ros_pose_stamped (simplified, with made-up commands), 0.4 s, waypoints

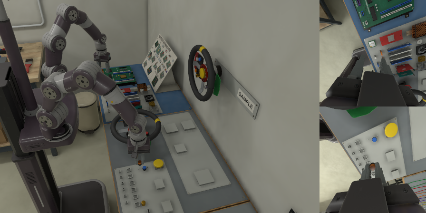R 401 -376 1009, 1 -1 -100, 98 -20 1, 16. L 334 392 1063, 1 0 -100, 87 -50 0, 46. Base. Camera 247 -1178 1951, 23 76 -61, 96 -28 2
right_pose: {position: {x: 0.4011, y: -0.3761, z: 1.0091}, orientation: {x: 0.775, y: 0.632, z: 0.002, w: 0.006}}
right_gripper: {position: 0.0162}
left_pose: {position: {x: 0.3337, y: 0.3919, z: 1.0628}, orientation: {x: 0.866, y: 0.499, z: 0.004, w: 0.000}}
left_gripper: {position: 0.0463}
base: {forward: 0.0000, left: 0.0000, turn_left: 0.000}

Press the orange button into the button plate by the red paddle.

right_pose: {position: {x: 0.4041, y: -0.2231, z: 1.0320}, orientation: {x: 0.690, y: 0.724, z: 0.005, w: 0.002}}
right_gripper: {position: 0.0000}
left_pose: {position: {x: 0.3334, y: 0.3923, z: 1.0628}, orientation: {x: 0.866, y: 0.499, z: 0.004, w: 0.001}}
base: {forward: 0.0002, left: -0.0002, turn_left: 0.000}
